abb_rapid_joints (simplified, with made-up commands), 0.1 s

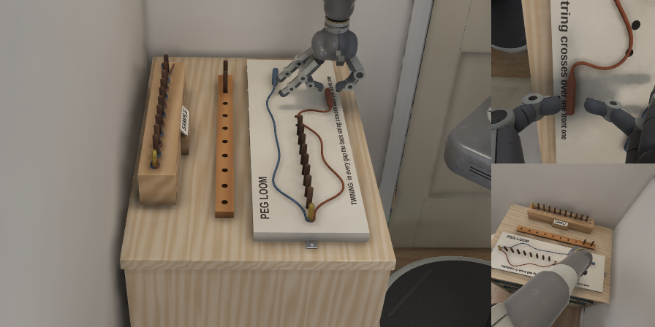R joints 6 21 18 117 -23 50 -36, 520 80 866, 0 0 -100, 75 66 0, 29, tips 0 -27 158, 30 119 162, 0 25 160, -30 125 157. Torso joints 668. Base. Camera -327 1425 1862, 50 -60 -62, -76 -65 2
MoveAbsJ [6.2,20.9,18.5,117.2,-22.8,50.3,-36.1], v10, fine, tool0;
g_MoveTo 29.4;
Set_thumb [0.0,-27.3,157.8];
Set_index [30.3,118.8,162.1];
Set_middle [0.0,25.5,160.1];
Set_ring [-30.3,124.6,156.8];
Set_torso [667.9];
Set_base [0.0,0.0,0.0];

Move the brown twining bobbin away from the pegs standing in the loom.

MoveAbsJ [6.2,20.9,18.5,117.4,-22.8,50.0,-36.0], v20, fine, tool0;
g_MoveTo 29.3;
Set_thumb [0.0,-27.6,158.3];
Set_index [30.3,124.3,156.5];
Set_middle [0.0,25.8,160.1];
Set_ring [-30.3,124.4,157.2];
